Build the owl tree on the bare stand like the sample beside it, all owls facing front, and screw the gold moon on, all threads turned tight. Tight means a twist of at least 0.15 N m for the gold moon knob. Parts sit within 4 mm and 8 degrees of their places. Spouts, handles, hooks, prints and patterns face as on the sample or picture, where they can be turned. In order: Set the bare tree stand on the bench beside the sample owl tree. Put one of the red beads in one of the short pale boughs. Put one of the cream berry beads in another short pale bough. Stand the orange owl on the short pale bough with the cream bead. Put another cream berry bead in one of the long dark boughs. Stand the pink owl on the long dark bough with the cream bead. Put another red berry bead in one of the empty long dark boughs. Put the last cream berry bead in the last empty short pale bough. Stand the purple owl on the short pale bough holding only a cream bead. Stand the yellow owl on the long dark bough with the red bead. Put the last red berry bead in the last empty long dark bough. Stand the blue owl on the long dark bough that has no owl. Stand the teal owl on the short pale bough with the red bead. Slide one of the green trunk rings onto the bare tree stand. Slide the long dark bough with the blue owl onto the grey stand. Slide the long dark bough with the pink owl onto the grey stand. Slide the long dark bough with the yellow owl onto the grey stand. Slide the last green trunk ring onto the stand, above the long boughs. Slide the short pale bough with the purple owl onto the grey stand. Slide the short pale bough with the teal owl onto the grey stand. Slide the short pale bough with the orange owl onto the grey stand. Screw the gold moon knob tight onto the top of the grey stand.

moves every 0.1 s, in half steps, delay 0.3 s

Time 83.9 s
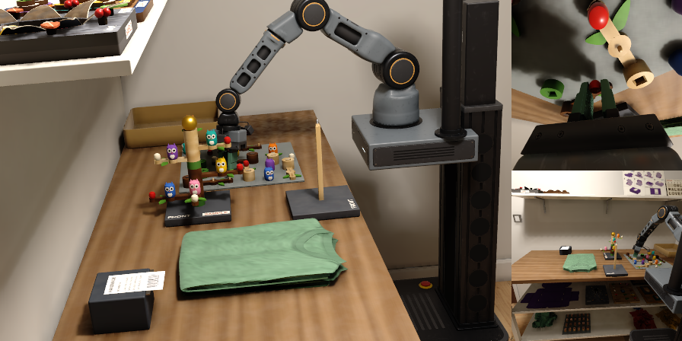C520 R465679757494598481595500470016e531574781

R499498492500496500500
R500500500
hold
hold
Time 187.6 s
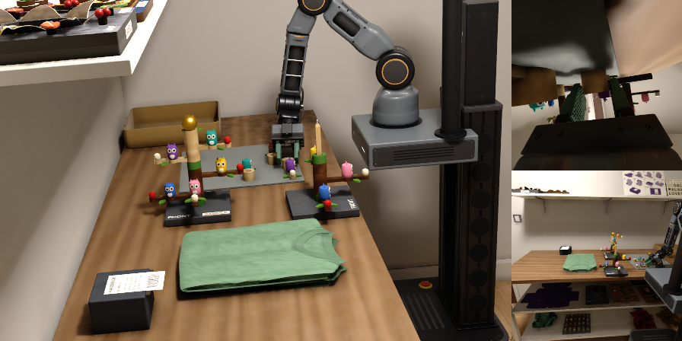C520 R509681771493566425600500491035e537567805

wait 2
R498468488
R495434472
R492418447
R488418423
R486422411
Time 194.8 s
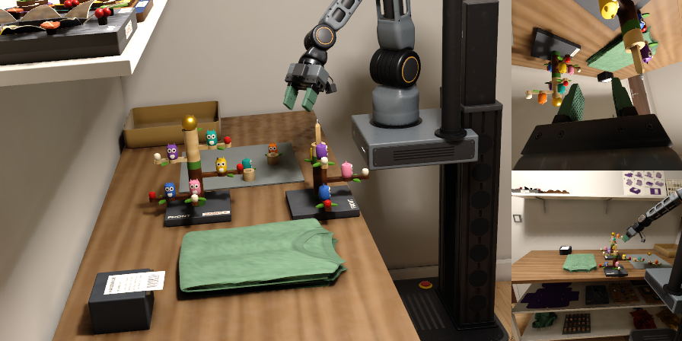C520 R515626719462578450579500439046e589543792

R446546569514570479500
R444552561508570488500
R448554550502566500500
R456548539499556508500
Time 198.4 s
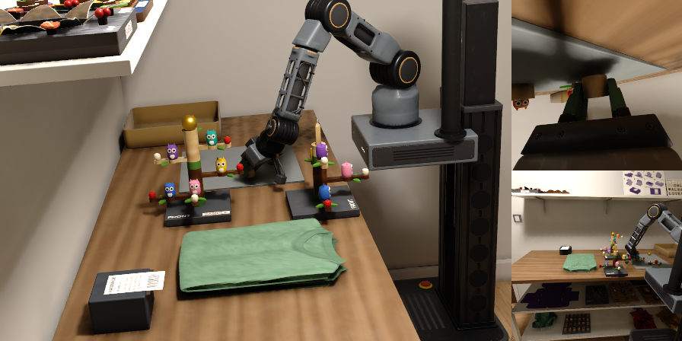C520 R478677757444569546437500422035e542572760

R544404449489500484500
R560426430479502473500
R570444416471502465500
R573450411472502467500
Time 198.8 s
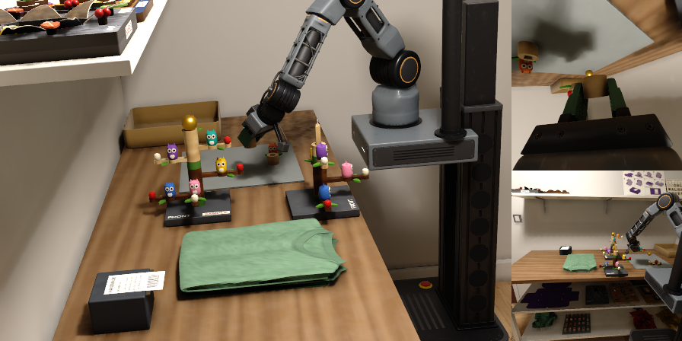C520 R484651751448574542437500422035e558556768

R575450411477502474500
R574450413495500493500
R570448416515502514500
R568446418528502529500
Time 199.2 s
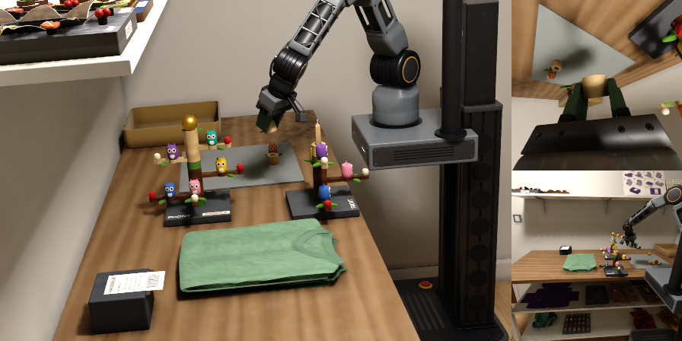C520 R499639732467590527436500423035e567551771

R565444421531502535500
R565446421526502530500
R565452421518500521500
R552478438508500511500
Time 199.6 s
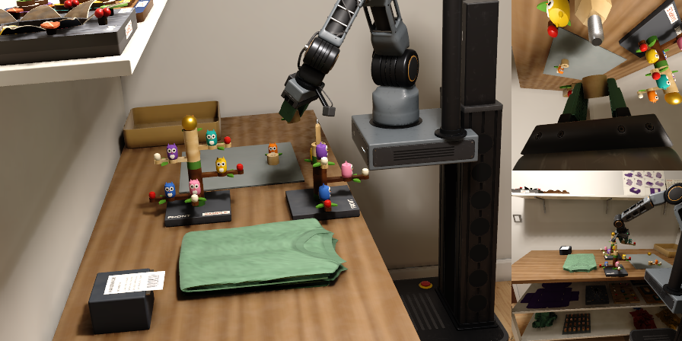C520 R515627714452578541435500424035e574552762

R532500462
R513506483
R503504495
hold
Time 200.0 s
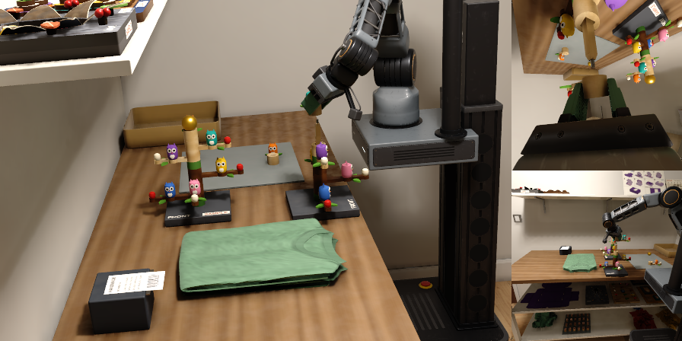C520 R526621701445569547435500424035e578557753

hold
hold
hold
hold
R499506504502514500500
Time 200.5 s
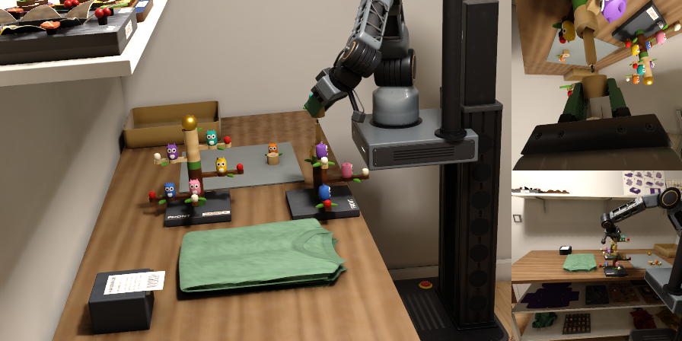C520 R526622700445569547435500424035e578557752

R498510509502526500500
R495514505500518500500
R498512502500506500500
R502516502
R500522500
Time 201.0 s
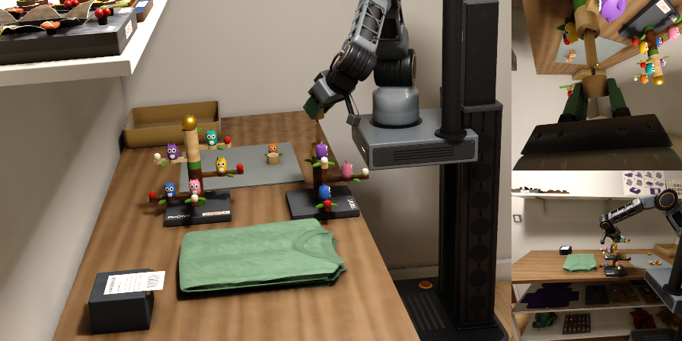C520 R526623701451569554426500433035e576559750

R500524500
R500524500
R500524500
R498526500
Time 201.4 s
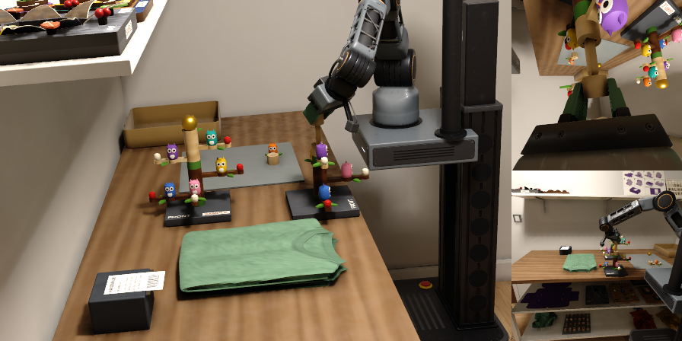C520 R526628701452569554426501433035e576560748

R498524500
R498512500
hold
hold
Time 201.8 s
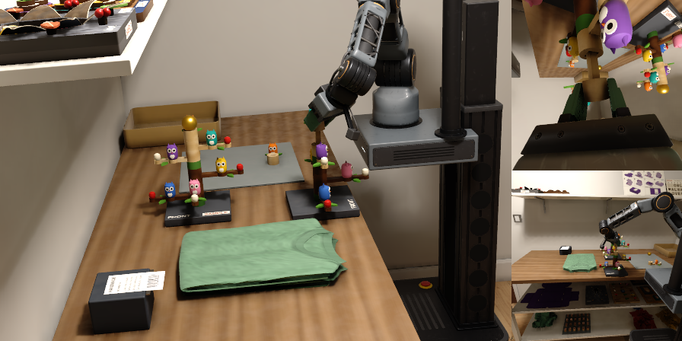C520 R526632701452569554426501433035e575562747

R500502500
R500498498
hold
hold
hold
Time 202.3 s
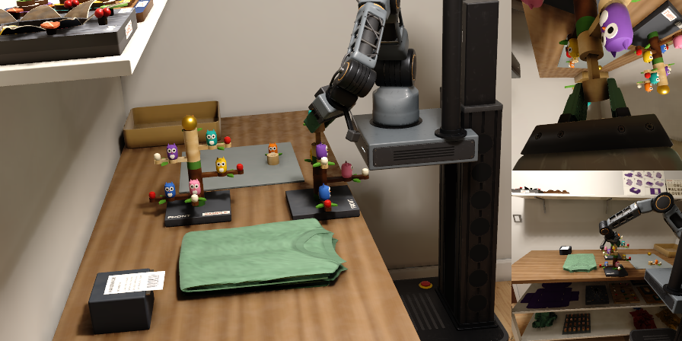C520 R526632701452569554426501433035e575562747

R500500498
R500502498
R500504498
R500506498
R500508498
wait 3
R500530498
